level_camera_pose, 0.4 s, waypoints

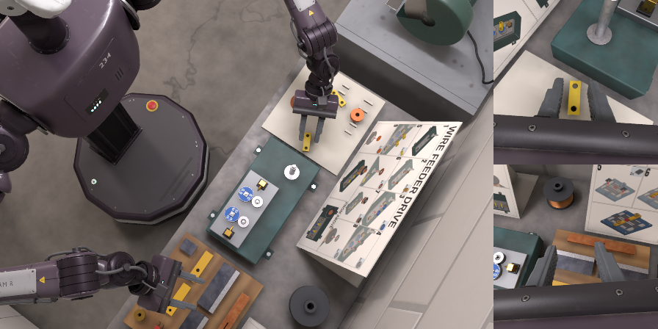R -122 1183 -18, 68 70 -22, -30 0 -95, 47. L 161 1333 386, -10 72 -68, -99 0 15, 30. Base. Camera 1401, 0 97 23, 100 0 0
R470796246568570478470500405047 L540833346490572432401500515030 B500500500

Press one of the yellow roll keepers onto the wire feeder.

L540844347490572432401500514030
